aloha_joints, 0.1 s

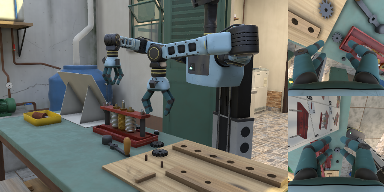R joints 106 51 -98 97 -80 93 23, 493 -234 220, 0 1 -100, -92 -38 -1, 20, tips 19 -18 131, 19 18 131, -19 18 131, -19 -18 131. L joints 106 59 -108 117 -85 82 17, 424 219 150, 0 0 -100, 77 -64 1, 55, tips 19 36 131, 19 -36 131, -19 -35 131, -19 36 131. Torso joints 743. Base. Camera 829 1156 363, -34 -93 -15, -94 35 0
[1.847, 1.026, -1.882, 2.043, -1.479, 1.435, 0.293, 0.50, 0.019, 0.036, 0.131, 0.019, -0.036, 0.131, -0.019, -0.035, 0.131, -0.019, 0.036, 0.131, 1.851, 0.891, -1.715, 1.694, -1.388, 1.615, 0.401, 0.18, 0.019, -0.018, 0.131, 0.019, 0.018, 0.131, -0.019, 0.018, 0.131, -0.019, -0.018, 0.131, 0.743, 0.000, 0.000, 0.000]

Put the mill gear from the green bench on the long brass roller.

[1.859, 1.044, -1.932, 2.059, -1.492, 1.408, 0.766, 0.51, 0.019, 0.036, 0.131, 0.019, -0.036, 0.131, -0.019, -0.036, 0.131, -0.019, 0.036, 0.131, 1.853, 0.890, -1.714, 1.692, -1.387, 1.621, 0.398, 0.19, 0.019, -0.019, 0.131, 0.019, 0.018, 0.130, -0.019, 0.019, 0.130, -0.019, -0.018, 0.131, 0.741, 0.000, 0.000, 0.000]
